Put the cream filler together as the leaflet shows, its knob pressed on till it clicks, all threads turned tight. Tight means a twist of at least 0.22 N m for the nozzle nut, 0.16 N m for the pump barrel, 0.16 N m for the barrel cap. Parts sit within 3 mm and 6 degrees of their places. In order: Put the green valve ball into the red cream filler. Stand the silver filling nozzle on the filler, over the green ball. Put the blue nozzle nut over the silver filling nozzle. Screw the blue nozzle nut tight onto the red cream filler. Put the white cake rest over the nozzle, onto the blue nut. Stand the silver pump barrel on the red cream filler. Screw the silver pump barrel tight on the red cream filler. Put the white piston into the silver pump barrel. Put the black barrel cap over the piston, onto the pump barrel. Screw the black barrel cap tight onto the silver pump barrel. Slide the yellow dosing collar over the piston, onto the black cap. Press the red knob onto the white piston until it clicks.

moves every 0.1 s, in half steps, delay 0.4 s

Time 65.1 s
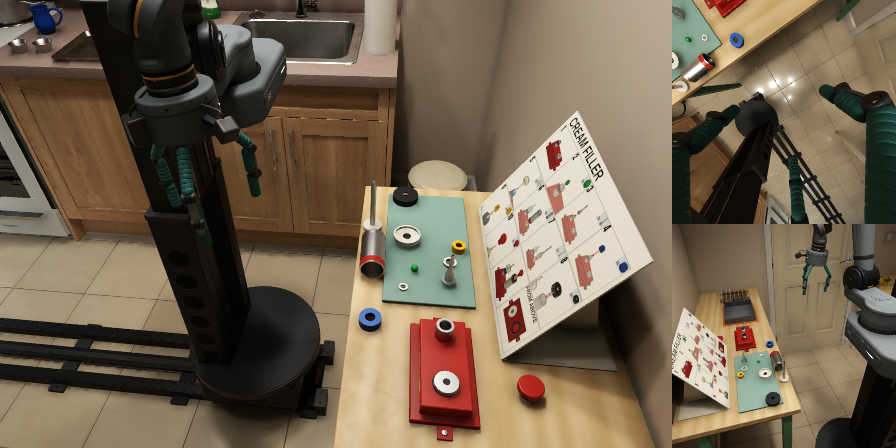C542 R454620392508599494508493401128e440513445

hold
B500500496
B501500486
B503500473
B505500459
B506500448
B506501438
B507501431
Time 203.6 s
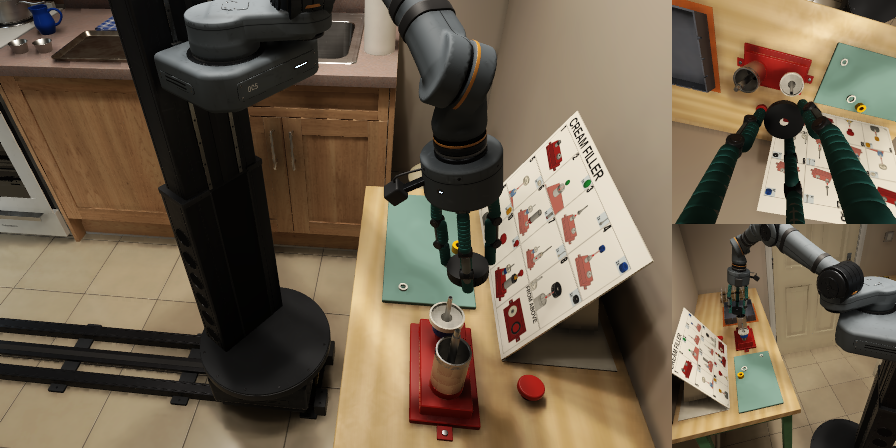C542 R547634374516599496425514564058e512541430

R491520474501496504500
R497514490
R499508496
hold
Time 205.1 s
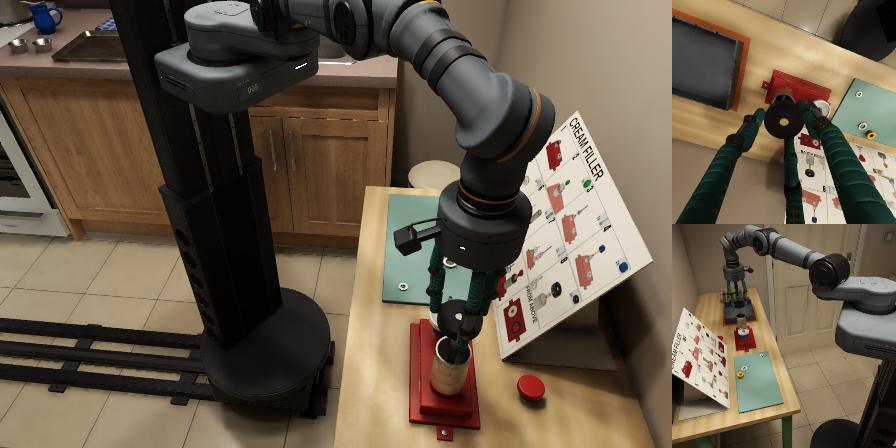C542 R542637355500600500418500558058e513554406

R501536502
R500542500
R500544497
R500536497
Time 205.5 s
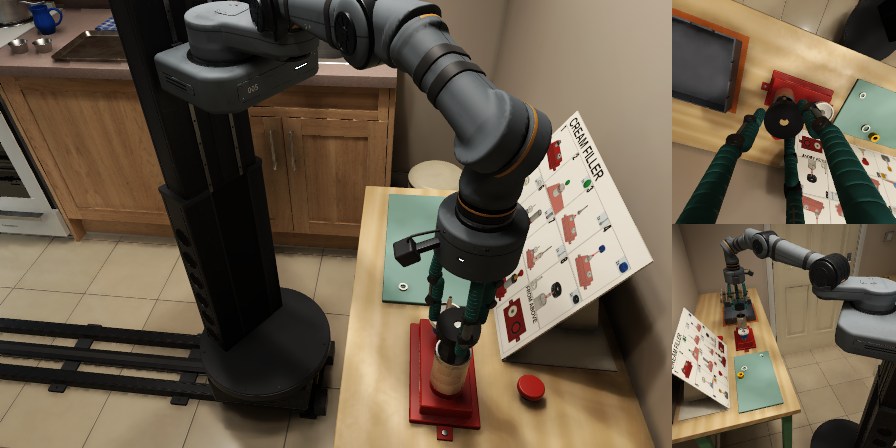C542 R542641355500600500419500558058e514557406

R500526500e502522499
R500518500e501520502
R501514502
R500508500
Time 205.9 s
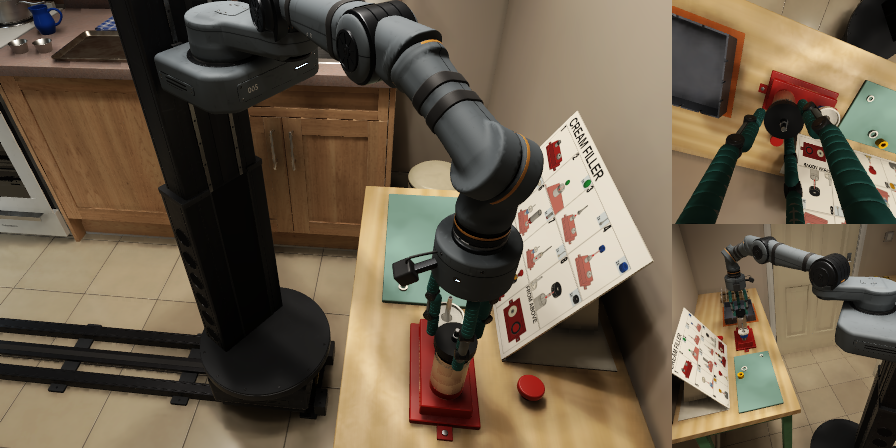C542 R542650355500600500419500558058e514562405

hold
hold
R500506500500526500500
R500506500500556500500
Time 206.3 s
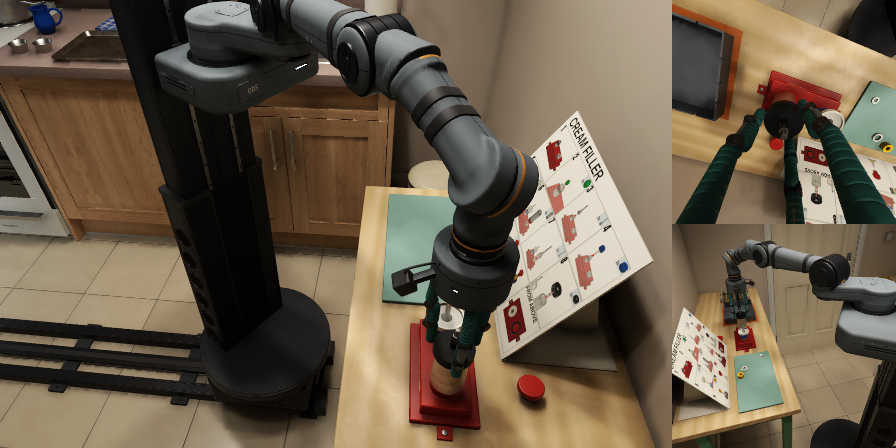C542 R542654355500600500418500558058e514566405

R500506500500582500500
R500506500500598500500
R500506500500606500500
R500506500502608499500
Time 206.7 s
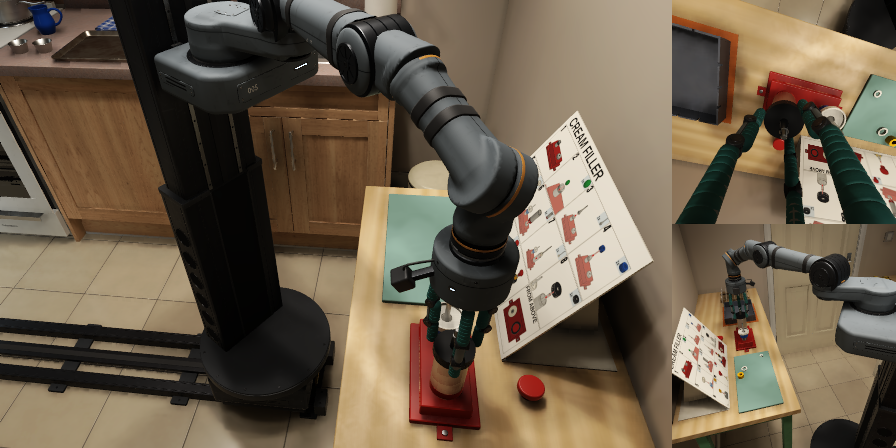C542 R542654355500600500427500568058e514566405

R500506500502608499500
R500506500502608499500
R500506500500608497500
R500506500500608497500
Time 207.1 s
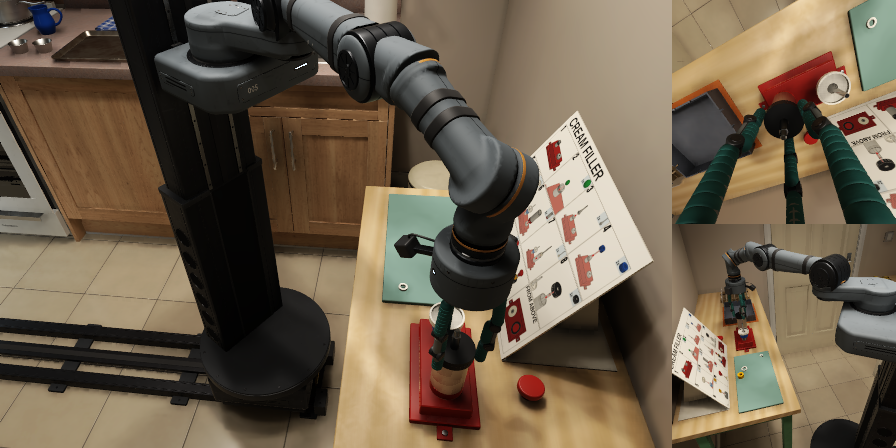C542 R542654355500600500490500599058e514568405

R500506500500608497500e498526501
R500506500500608497500
R500506500500608497500e497508502
R500506500500608497500
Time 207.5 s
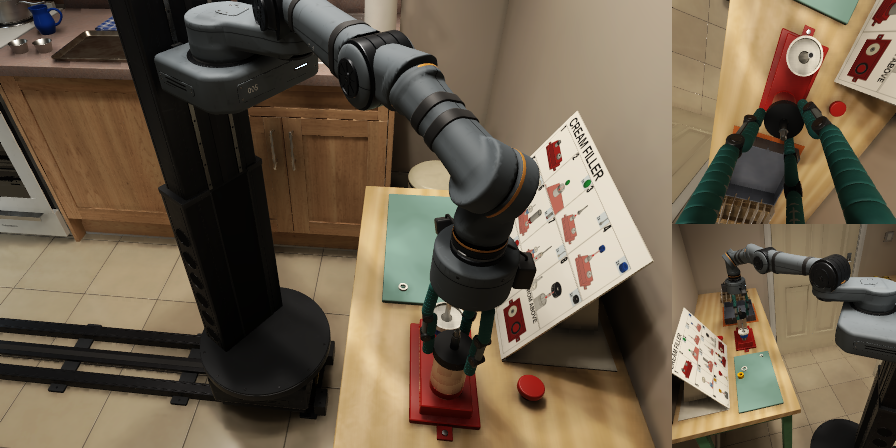C542 R542654355499600500564500577058e514571406

R500506500499608498500e501500502
R500506500499608498500
R500506500500608497500e497504502
R500506500499610498500
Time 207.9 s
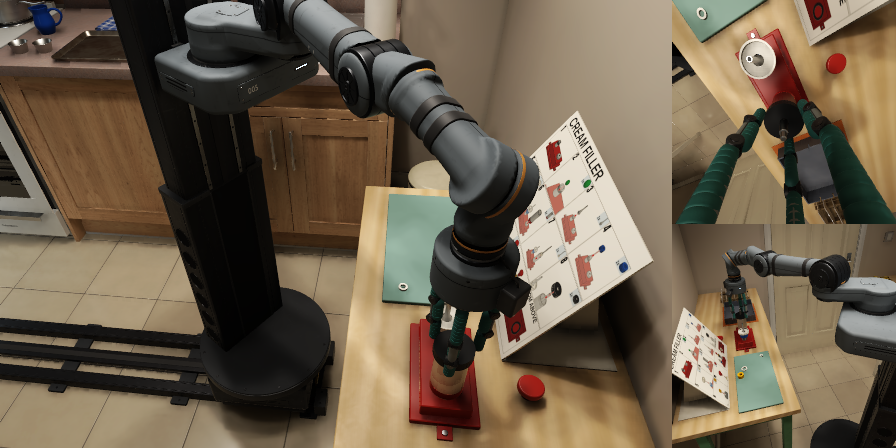C542 R542654355500600500600500507058e514574406

R500506500499610498500e501506504
R500506500499608498500e501500502
R500506500499608498500
R500506500499608498500e501502502
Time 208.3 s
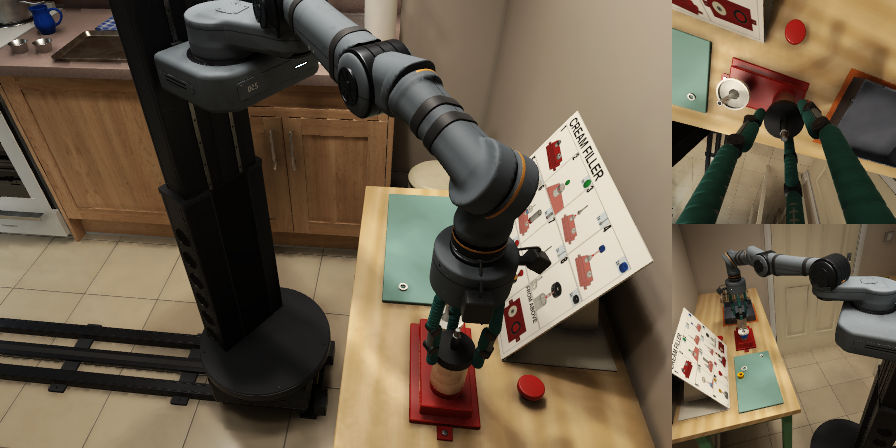C542 R542654355500600500575500434058e514574406

R500506500499608498500
R500506500499608498500e501504502
R500506500499608498500
R500506500500606500500
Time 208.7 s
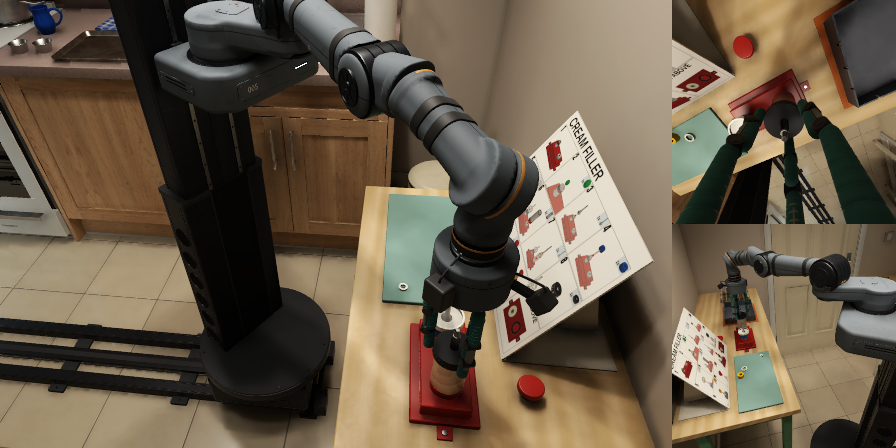C542 R542654355500600500504500400058e514575406

R500506500502590499500e497502500
R500506500502570499500e499492496
R500506500500540500500
hold
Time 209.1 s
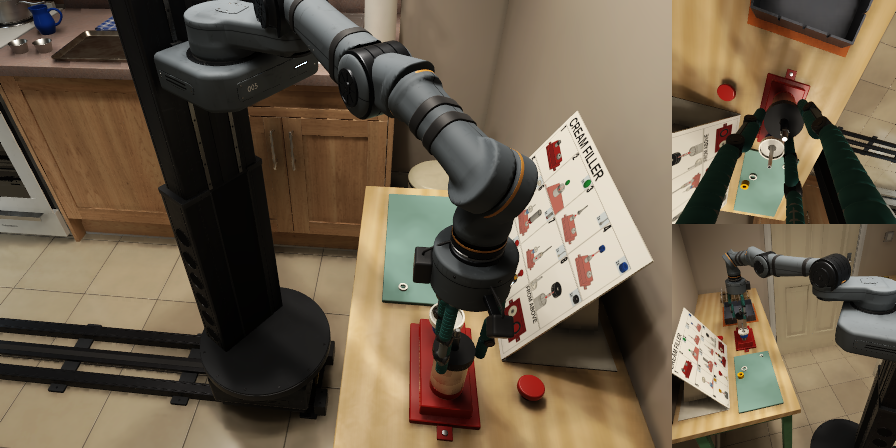C542 R542654355500600499432499427058e514575407

hold
hold
R500506500502502499510
hold
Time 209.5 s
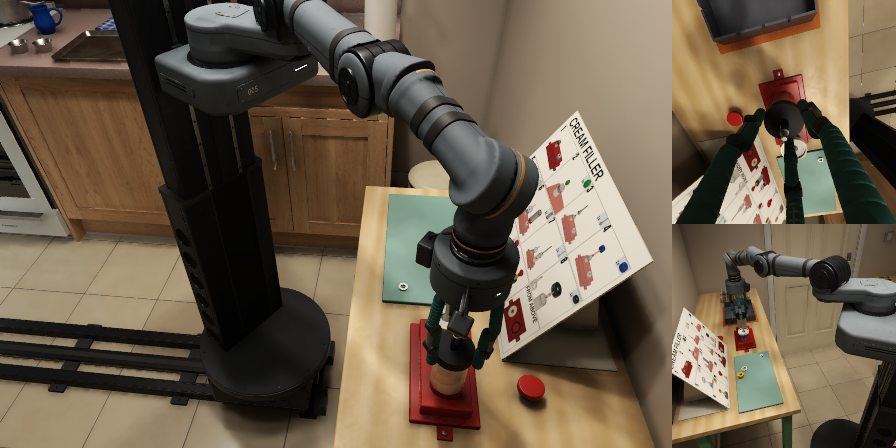C542 R542654355499600499408499461058e515575407

R500506500500500500500
hold
R500498500500496500500
R500498500500478500500
R499500498500454500500
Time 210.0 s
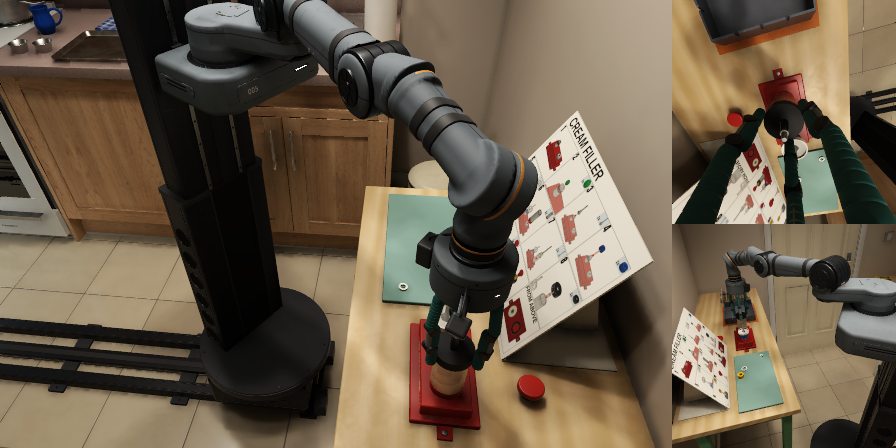C542 R542655355500600500407500462063e514575406

R500500500500424500500
R500498500500402500500
R500498500500392500500
R500500500500390500500
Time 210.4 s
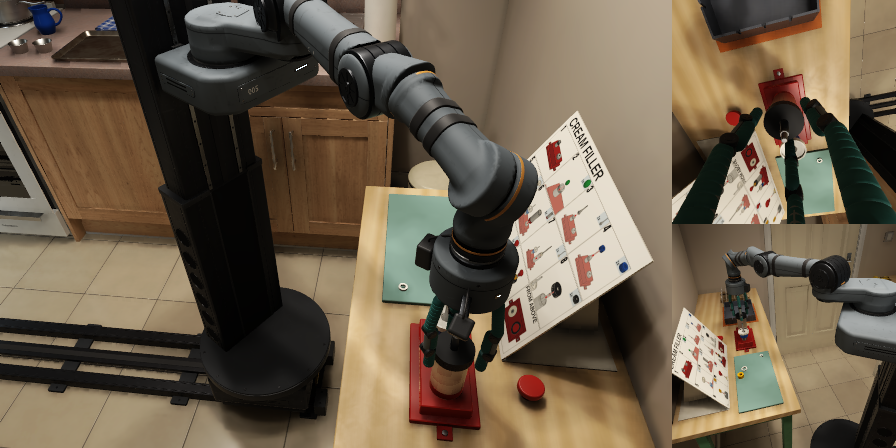C542 R542655355500600500410500456068e514575406

R500500500500388500500
R500498500500388500500
R500500500500390500500e497484500
R500500500499390498500
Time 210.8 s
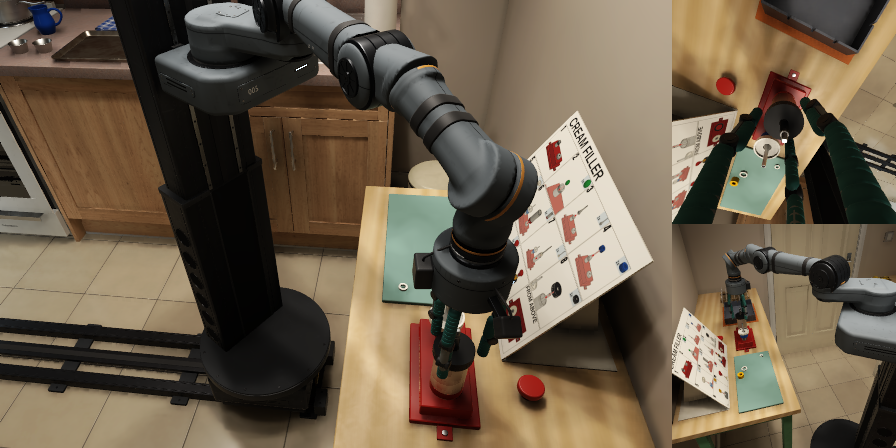C542 R542655355500600500457500410068e514570406

R500500500500388500500
R500498500500390500500
R499498498500390500500
R500500500500390500500
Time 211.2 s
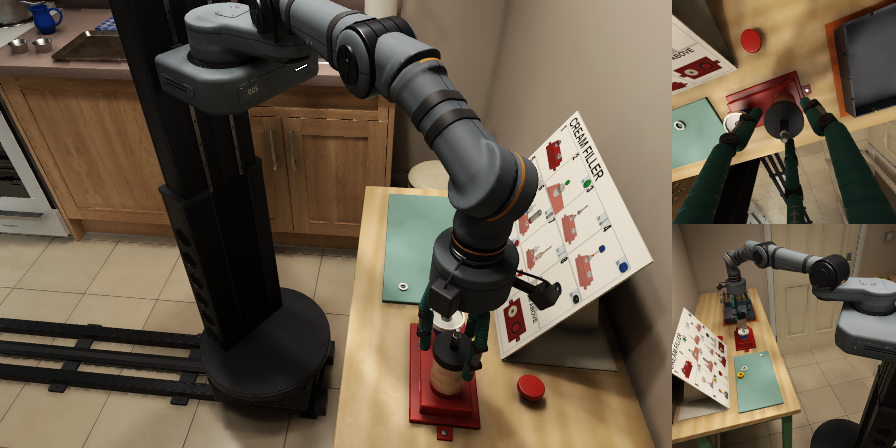C542 R542655355500600500538500407068e514566405

R500500500500390500500
R500500500500390500500
R500498500500388500500
R500498500500392500500
